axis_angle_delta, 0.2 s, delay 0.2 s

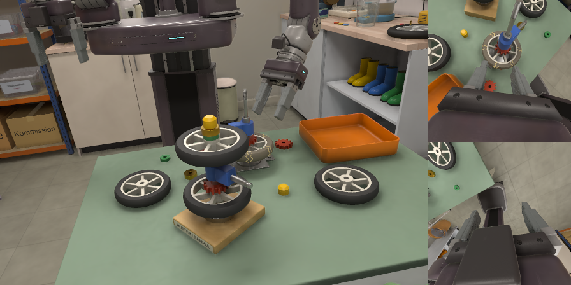R 349 -155 261, 0 0 -100, 0 -100 0, 94. L 333 317 105, 51 -39 -77, -62 -79 -1, 53. Camera 1057 308 394, -88 -16 -45, -13 99 -9

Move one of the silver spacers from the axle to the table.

right position: 0.0 0.0 0.0; rotation: 0.81 -0.58 0.06 0.1
left position: 3.3 -3.4 3.6; rotation: -0.01 -0.03 1.00 17.2
